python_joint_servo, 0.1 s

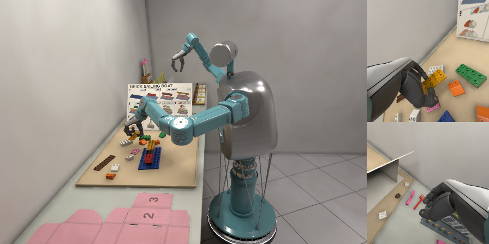R joints 131 70 -66 114 91 -110 49, 426 -349 324, 0 0 -100, 99 -14 -1, 16, tips 15 31 124, 21 63 125, 4 62 125. L joints 93 41 -75 97 56 -74 49, 624 179 72, 1 0 -100, -99 13 -1, 16, tips 17 -24 107, 17 -66 108, 6 -44 63. Torso joints 216. Base. Camera 241 1240 617, 10 -91 -40, -100 -8 -5
right.servo_j([2.291, 1.215, -1.144, 1.982, 1.593, -1.926, 0.863])
right.gripper.move(0.016)
right.move_thumb(0.015, 0.031, 0.124)
right.move_index(0.021, 0.063, 0.125)
right.move_middle(0.004, 0.062, 0.125)
left.servo_j([1.617, 0.713, -1.301, 1.699, 0.981, -1.300, 0.856])
left.gripper.move(0.016)
left.move_thumb(0.017, -0.024, 0.107)
left.move_index(0.017, -0.066, 0.108)
left.move_middle(0.006, -0.044, 0.063)
torso.move(0.216)
base.move(0.000, 0.000, 0.000)

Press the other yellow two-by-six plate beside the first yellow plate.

right.servo_j([2.291, 1.215, -1.145, 1.983, 1.592, -1.927, 0.863])
right.gripper.move(0.017)
right.move_middle(0.004, 0.063, 0.125)
left.servo_j([1.586, 0.876, -1.270, 1.852, 0.997, -1.331, 0.900])
left.gripper.move(0.001)
left.move_thumb(0.018, -0.034, 0.103)
left.move_index(0.020, -0.053, 0.102)
